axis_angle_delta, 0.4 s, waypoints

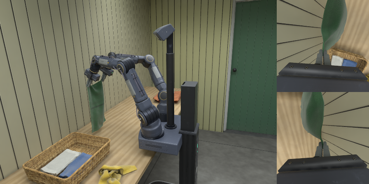R 597 -116 1255, 50 0 -87, 87 1 50, 3. L 597 87 1257, 50 1 -86, -86 0 -50, 3. Base. Camera -362 1303 1612, 39 -88 -28, -92 -39 -5

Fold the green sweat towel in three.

right position: 0.1 -0.2 -1.5; rotation: 0.29 -0.86 -0.41 0.1; gripper: 0.0
left position: 0.0 0.2 -1.6; rotation: -0.49 -0.42 0.76 0.1; gripper: 0.0
base: 0.0 0.0 0.0
